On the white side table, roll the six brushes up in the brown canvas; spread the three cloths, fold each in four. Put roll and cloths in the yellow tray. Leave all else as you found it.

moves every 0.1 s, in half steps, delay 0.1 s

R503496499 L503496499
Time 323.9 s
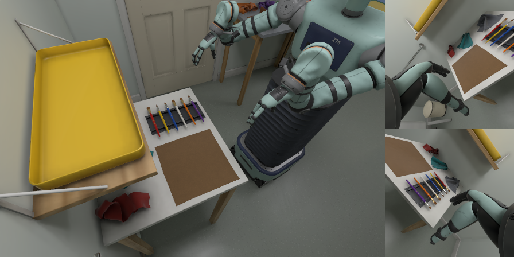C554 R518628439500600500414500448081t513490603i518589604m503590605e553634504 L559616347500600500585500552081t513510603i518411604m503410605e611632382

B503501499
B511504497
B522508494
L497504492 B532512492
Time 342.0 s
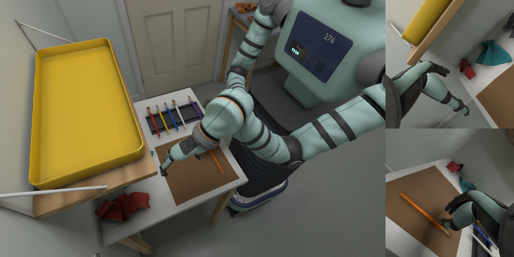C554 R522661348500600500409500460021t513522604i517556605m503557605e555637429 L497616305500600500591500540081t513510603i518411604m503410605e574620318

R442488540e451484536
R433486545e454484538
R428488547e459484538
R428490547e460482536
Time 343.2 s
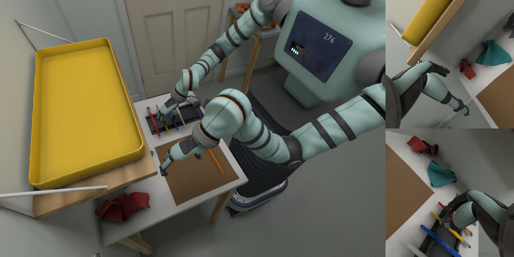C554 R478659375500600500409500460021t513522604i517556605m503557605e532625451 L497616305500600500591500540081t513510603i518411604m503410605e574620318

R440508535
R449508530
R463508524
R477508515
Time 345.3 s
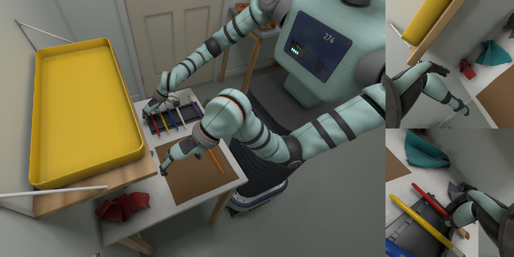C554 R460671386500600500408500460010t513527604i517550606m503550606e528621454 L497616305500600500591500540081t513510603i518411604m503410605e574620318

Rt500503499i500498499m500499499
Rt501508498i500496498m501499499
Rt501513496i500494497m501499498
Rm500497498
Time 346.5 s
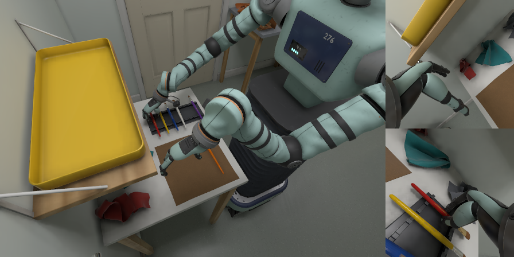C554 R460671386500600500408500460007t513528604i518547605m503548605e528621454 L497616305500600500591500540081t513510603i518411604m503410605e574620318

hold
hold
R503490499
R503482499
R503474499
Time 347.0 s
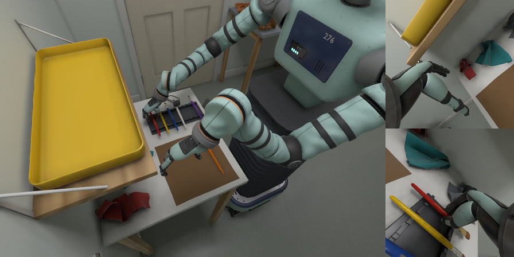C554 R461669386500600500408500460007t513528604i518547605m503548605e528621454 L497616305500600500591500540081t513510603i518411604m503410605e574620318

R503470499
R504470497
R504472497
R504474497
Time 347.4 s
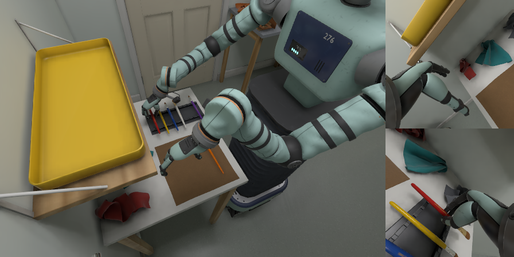C554 R461664386500600500408500460007t513528604i518547605m503548605e527620455 L497616305500600500591500540081t513510603i518411604m503410605e574620318

R504478496
R512482490
R521486484
R538488474501498498500e502504492
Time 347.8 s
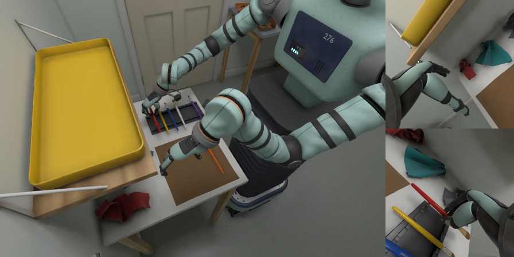C554 R462660384500600500408500460007t513528604i518547605m503548605e527620455 L497616305500600500591500540081t513510603i518411604m503410605e574620318

R551490465
R559490458
R568490453500498500500
R572490451
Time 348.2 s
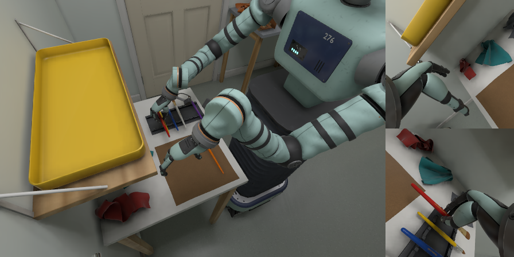C554 R473658376500600500409500459007t513528604i518547605m503548605e529622452 L497616305500600500591500540081t513510603i518411604m503410605e574620318

R573492452500498500500
R570494454
R566496457500498500500
R565498459
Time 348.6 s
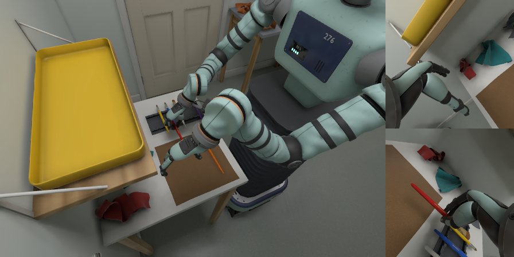C554 R489657366500600500409500458007t513528604i518547605m503548605e535628445 L497616305500600500591500540081t513510603i518411604m503410605e574620318

R564500461e522514469
R565504459500498500500
R568506458
R569508461500498500500
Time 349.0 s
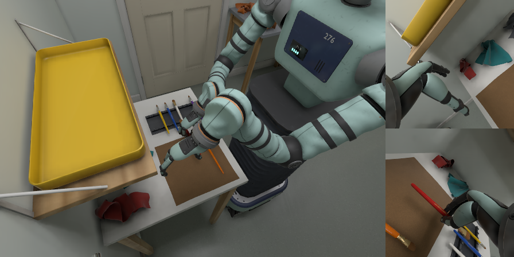C554 R503659357500600500410500456007t513528604i518547605m503548605e541632438 L497616305500600500591500540081t513510603i518411604m503410605e574620318

R566510461e515506474
R560512465501498498500e497498479
R550514471e503500481
R536512478498498499500e510504485
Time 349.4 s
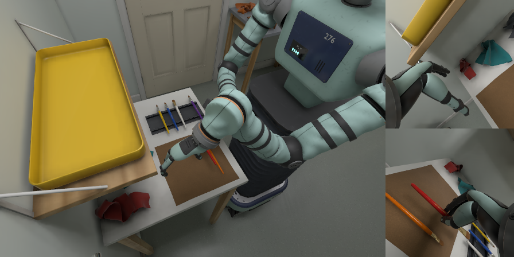C554 R517662348500600501410501455007t513528604i518547605m503548605e545633432 L497616305500600500591500540081t513510603i518411604m503410605e574620318

R525510486
R515512492
R507514495
R504516497
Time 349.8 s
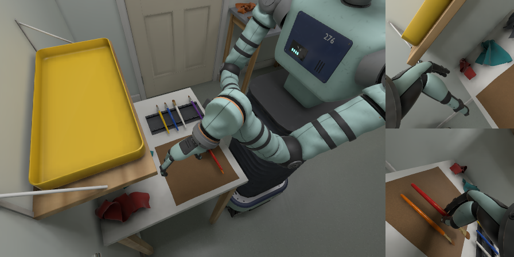C554 R521665345500600500411500455007t513528604i518547605m503548605e547634429 L497616305500600500591500540081t513510603i518411604m503410605e574620318

R501516498
R501514498
R503514499
R503510499
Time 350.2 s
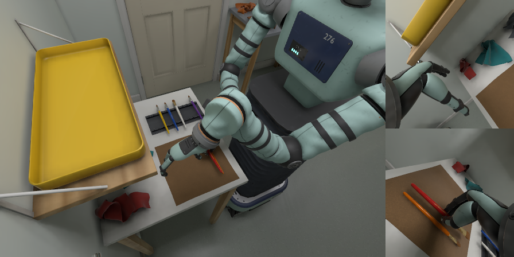C554 R521669344500600500411500455007t513528604i518547605m503548605e547634429 L497616305500600500591500540081t513510603i518411604m503410605e574620318

R502506501
R502502501t502511497
R502500501
hold
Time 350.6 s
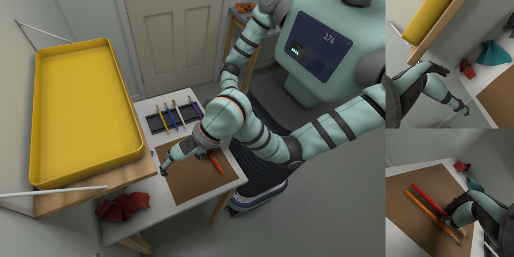C554 R522671344501600500411500455007t513528604i518547605m503548605e547634430 L497616305500600500591500540081t513510603i518411604m503410605e574620318

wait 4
R501498503
hold
hold
hold
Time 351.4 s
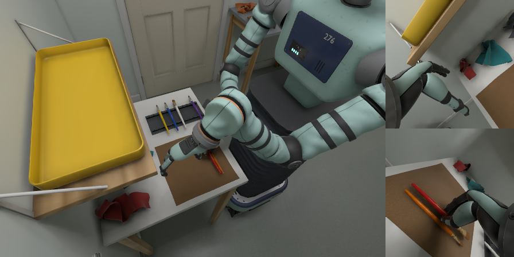C554 R522671344501600500411500455007t513528604i518547605m503548605e547634430 L497616305500600500591500540081t513510603i518411604m503410605e574620318

Rt501506499i500496499m500498500
Rt501500500i500499500m500499500
Rt500499500i500501500m500501500
Rt500499500i500502500m500502500
Rt500498500i500502500m500503500
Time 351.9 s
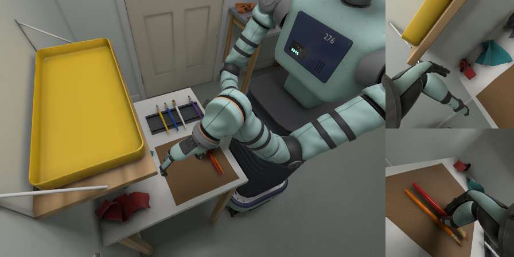C554 R522671344501600500411500455009t514526605i518548606m503548606e547634430 L497616305500600500591500540081t513510603i518411604m503410605e574620318

Rt500498500i500503500m500503500
Rt499495500i500506500m500506500
Rt499497500
hold
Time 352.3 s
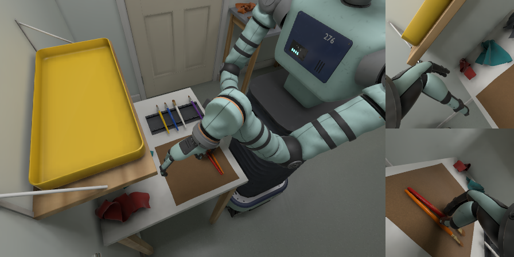C554 R522671344501600500411500455015t513524605i518552606m503552605e547634430 L497616305500600500591500540081t513510603i518411604m503410605e574620318

hold
hold
hold
hold
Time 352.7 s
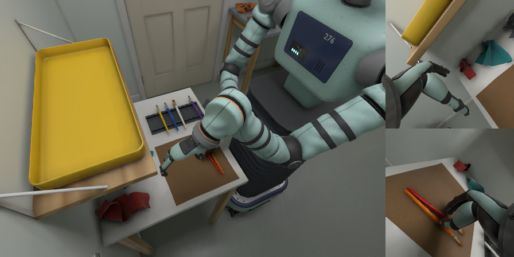C554 R522671344501600500411500455021t513522605i518556606m503556606e547634430 L497616305500600500591500540081t513510603i518411604m503410605e574620318

hold
R502490501500502500500
R502484501
R499480502502504501500
R499478502e499498493
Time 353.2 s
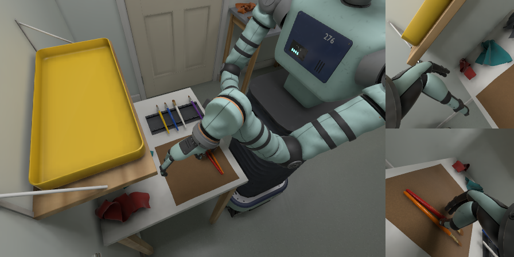C554 R521669345501600500410501456021t513522605i518556606m503556606e547634429 L497616305500600500591500540081t513510603i518411604m503410605e574620318

R501476503499504502500e498498495
R498474504499504502500
R498476504500504500500
R498480504
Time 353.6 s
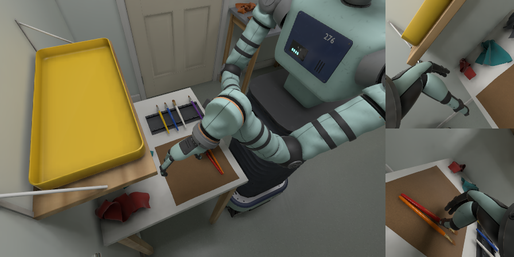C554 R521664345500600500409500459021t513522605i518556606m503556606e548634428 L497616305500600500591500540081t513510603i518411604m503410605e574620318

R491482509
R485484517
R473484527
R462486537
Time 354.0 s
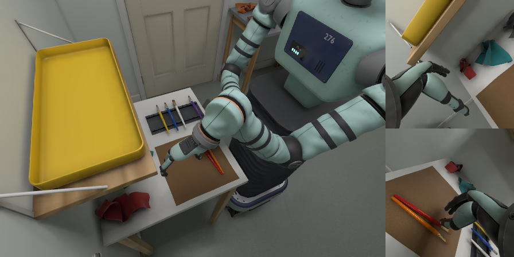C554 R518661348500600500409500459021t513522605i518556606m503556606e548634429 L497616305500600500591500540081t513510603i518411604m503410605e574620318

R454486544e471490539
R448486550e467486544
R445488553e471486546
R445490553e472484547
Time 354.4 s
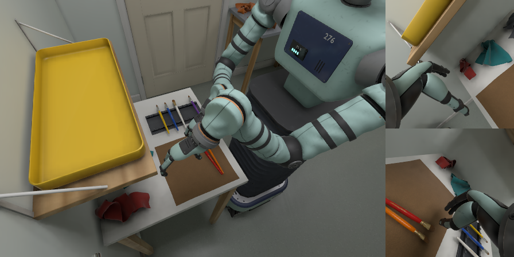C554 R507658358500600500409500459021t513522605i518556606m503556606e542633437 L497616305500600500591500540081t513510603i518411604m503410605e574620318

R447492552e473482545
R449494548e475482541
R448496546e477480538
R449498544e479480537
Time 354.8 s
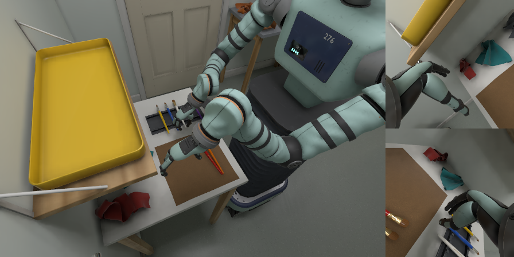C554 R495657369500600500409500459021t513522605i518556606m503556606e537629448 L497616305500600500591500540081t513510603i518411604m503410605e574620318

R448502546e481478538
R445504548e481476538
R445504548e482476536
R448506546e485478530
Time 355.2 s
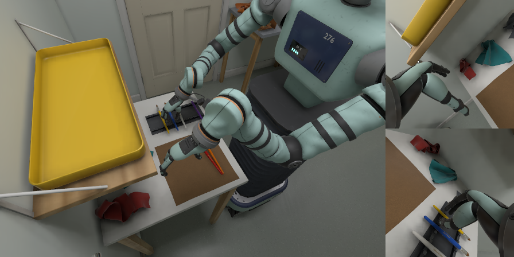C554 R482659379500600500409500459021t513522605i518556606m503556606e532624456 L497616305500600500591500540081t513510603i518411604m503410605e574620318

R454508542e488482525
R460508536e490484520
R471508526
R482508518
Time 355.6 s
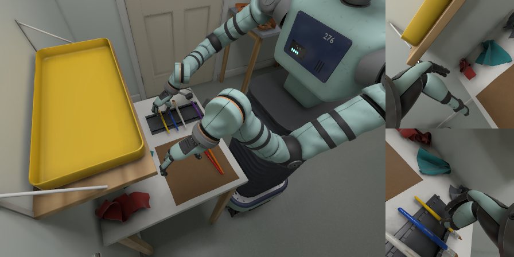C554 R472661388500600500409500459021t513522605i518556606m503556606e530620462 L497616305500600500591500540081t513510603i518411604m503410605e574620318

R493512510
R500514504
R501518503
R501518503
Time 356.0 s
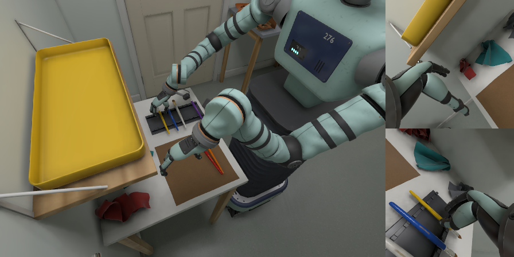C554 R470665390500600500409500459021t513522605i518556606m503556606e530619463 L497616305500600500591500540081t513510603i518411604m503410605e574620318

R502518501
R502518501
R502514501
R502508501
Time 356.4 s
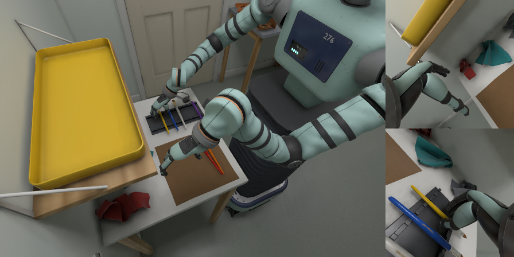C554 R470669390500600500409500459021t513522605i518556606m503556606e531620463 L497616305500600500591500540081t513510603i518411604m503410605e574620318

hold
hold
Rt500505500i500496500m500496500
Rt500507500i500494500m500494500
Rt500507500i500493500
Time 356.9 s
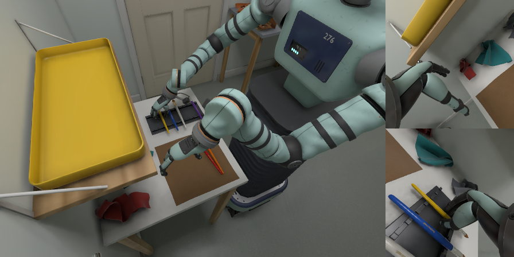C554 R470670390500600500409500459020t513523605i518555606m503555606e531621463 L497616305500600500591500540081t513510603i518411604m503410605e574620318

Rt500506500i500493500m500494500
Rt500506500i500493500m500494500
Rt500501499i500498499m500494499
Rt500506498i499495498m500499499
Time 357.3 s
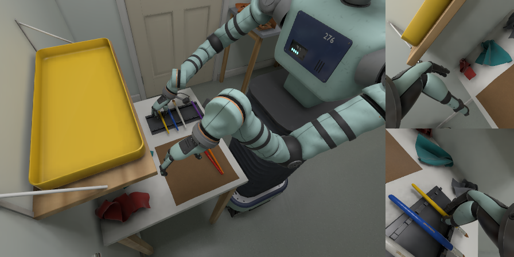C554 R470670390500600500409500459007t513529605i518549607m503549606e531621463 L497616305500600500591500540081t513510603i518411604m503410605e574620318

Rt501511496i499494497m500499498
Rt501515495i499492497m500498498
hold
Rt502513496
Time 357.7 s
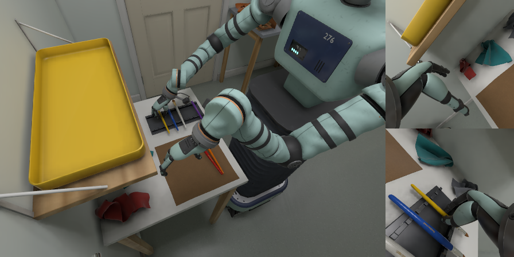C554 R470670391500600500409500459006t512530605i518548606m503549605e531621463 L497616305500600500591500540081t513510603i518411604m503410605e574620318

Rt502512496
Rm501496498
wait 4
R504496497
hold
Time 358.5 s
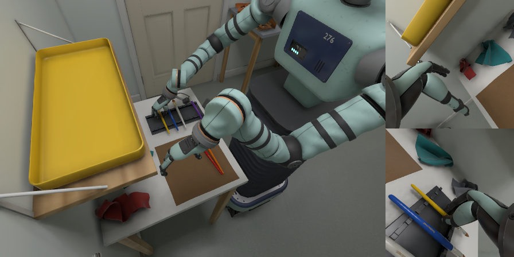C554 R470670390500600500409500459006t513530605i518548606m504549605e531621463 L497616305500600500591500540081t513510603i518411604m503410605e574620318

hold
hold
R503490499
R503482499
R503474499
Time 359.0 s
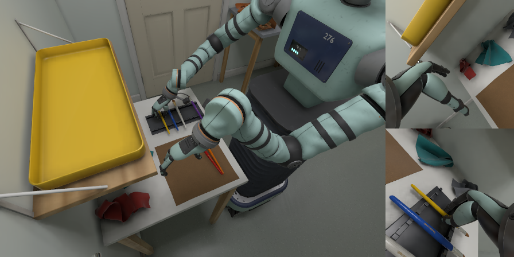C554 R470670390500600500409500459006t513530605i518548606m504548605e531621463 L497616305500600500591500540081t513510603i518411604m503410605e574620318

R503472499
R504470497
R504470497
R504474497
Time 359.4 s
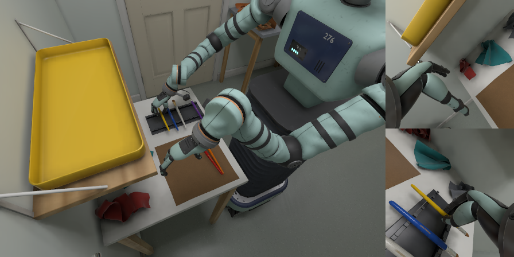C554 R470664390500600500409500459006t513530605i518548606m504548605e530620463 L497616305500600500591500540081t513510603i518411604m503410605e574620318

R504478496
R510482489
R518486482
R532488471
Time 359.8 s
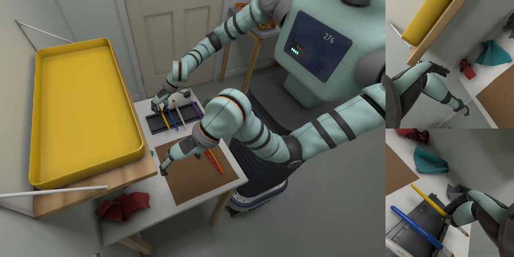C554 R471660389500600500409500459006t513530605i518548606m504548605e529619463 L497616305500600500591500540081t513510603i518411604m503410605e574620318

R544488461
R554490455
R561492450500498500500e509518469
R563492446
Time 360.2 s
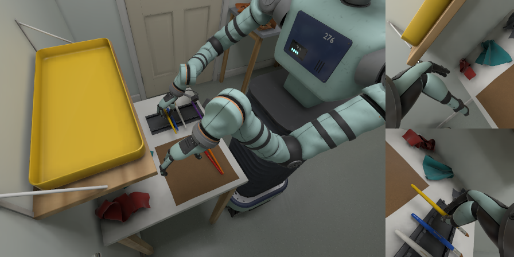C554 R480658381500600500409500459006t513530605i518548606m504548605e532623458 L497616305500600500591500540081t513510603i518411604m503410605e574620318

R563492446
R561494450
R558494455500498500500
R557498457
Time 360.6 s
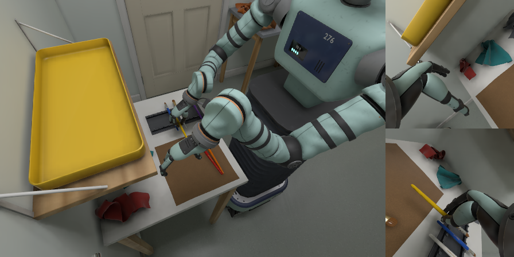C554 R493657369500600500409500459006t513530605i518548606m504548605e535628449 L497616305500600500591500540081t513510603i518411604m503410605e574620318

R555500458
R556504459e521514463
R559506458500498500500e521512463
R559508458e523512462
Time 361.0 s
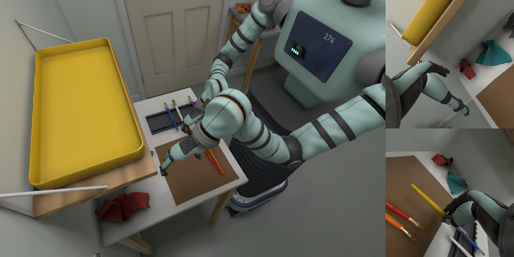C554 R505658360500600500409500458006t513530605i518548606m504548605e540632441 L497616305500600500591500540081t513510603i518411604m503410605e574620318

R555510461
R551510465
R544510470500498500500
R531512478
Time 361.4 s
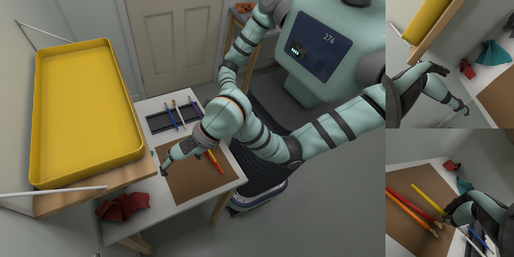C554 R517661351500600500410500457006t513530605i518548606m504548605e546634433 L497616305500600500591500540081t513510603i518411604m503410605e574620318

R521512484
R512512490
R504512496498500499500
R504514497
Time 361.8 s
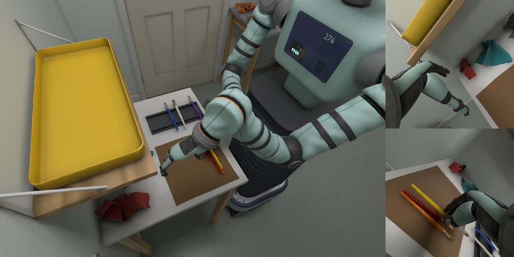C554 R522664347500600501410500456006t513530605i518548606m504548605e549635430 L497616305500600500591500540081t513510603i518411604m503410605e574620318

R504516497
R503516499
R502514501e490496502
R503510499
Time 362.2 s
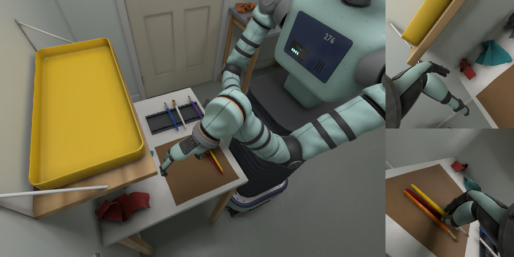C554 R523668346500600500410500457006t513530605i518548606m504548605e549635430 L497616305500600500591500540081t513510603i518411604m503410605e574620318

R503508499
hold
hold
hold
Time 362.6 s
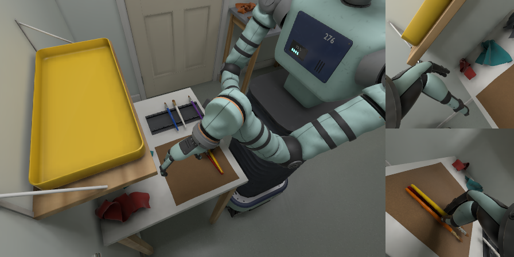C554 R523670346500600500410500456006t513530605i518548606m504548605e548635431 L497616305500600500591500540081t513510603i518411604m503410605e574620318

Rm500497499
hold
R499498502
hold
hold
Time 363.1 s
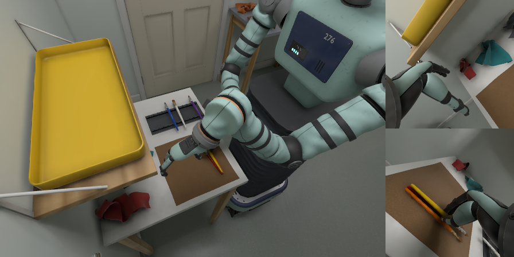C554 R522671346500600500410500457006t513530605i518548606m504549605e548635431 L497616305500600500591500540081t513510603i518411604m503410605e574620318

hold
Rt501506498i500496498m500498499
Rt501500500i500499500m500499500
Rt500499500i500501500m500501500
Rt500499500i500502500m500502500
Rt500498500i500502500m500503500
